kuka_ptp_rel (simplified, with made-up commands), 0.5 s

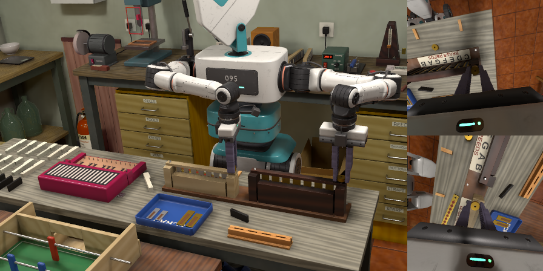R joints 104 -6 -95 74 -75 88 159, 423 102 118, 0 0 -100, 99 17 0, 25. L joints 103 77 -90 96 -86 102 -161, 422 456 137, 0 0 -100, 2 100 0, 24. Torso joints 309. Base. Camera 1779 690 906, -81 -41 -41, -42 91 -8

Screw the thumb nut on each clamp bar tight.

R: PTP_REL {A1 -1.55, A2 0.07, A3 1.95, A4 0.11, A5 -2.17, A6 1.53, A7 -30.72}
R: GRIP(38.2)
L: PTP_REL {A1 1.99, A2 0.27, A3 -2.19, A4 0.72, A5 -0.01, A6 -0.60, A7 31.60}
L: GRIP(37.5)
